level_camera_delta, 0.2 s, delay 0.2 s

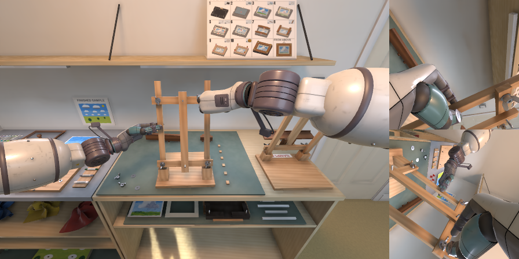R 59 192 537, -1 26 97, -100 9 -4, 4, tips 22 40 153, 24 75 155, 9 54 93. L -153 326 585, 98 -20 6, 0 -27 -96, 1, tips 23 -44 153, 26 -74 155, 9 -56 78. Base. Head 0 30. Camera 1444, 0 50 87, 100 0 0

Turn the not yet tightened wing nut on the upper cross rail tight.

R499501502500491466500t500500500i500499500m500500500 L500501500500500500499t500477492i503522492m500500500 B500500500
